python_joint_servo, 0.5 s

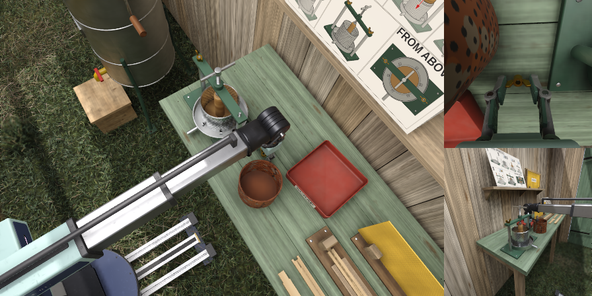R joints -2 90 196 203 0 -90 1, 909 26 22, 0 0 -100, -1 100 0, 40. Torso joints 583. Base. Camera 617 -218 1003, 17 32 -93, 86 -52 -2
arm.servo_j([-0.031, 1.567, 0.196, 0.203, -0.003, -1.564, 0.020])
arm.gripper.move(0.040)
torso.move(0.583)
base.move(0.000, 0.000, 0.000)

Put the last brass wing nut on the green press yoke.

arm.servo_j([-0.052, 1.691, 0.209, 0.214, 0.000, -1.695, -0.077])
arm.gripper.move(0.037)
